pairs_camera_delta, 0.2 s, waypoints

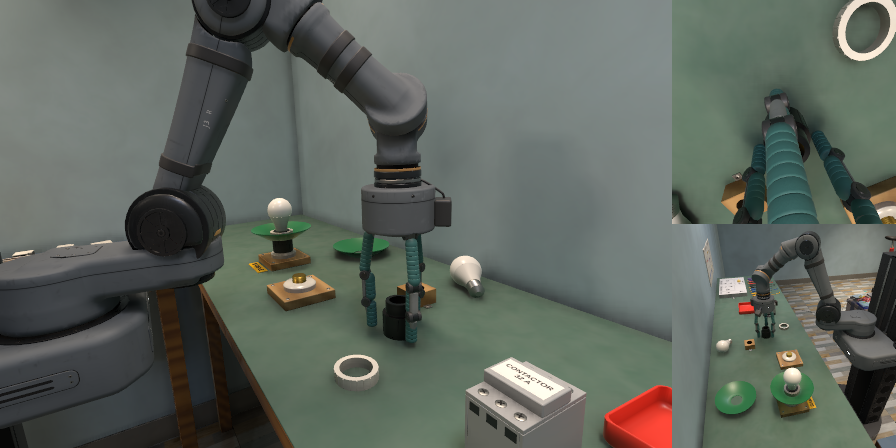R 93 141 558, 5 98 21, -71 18 -68, 66. Camera 281, -6 -98 -21

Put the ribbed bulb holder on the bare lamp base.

position x=+0 y=+0 z=+0 rotation rx=+0.0 ry=+0.1 rz=-0.3
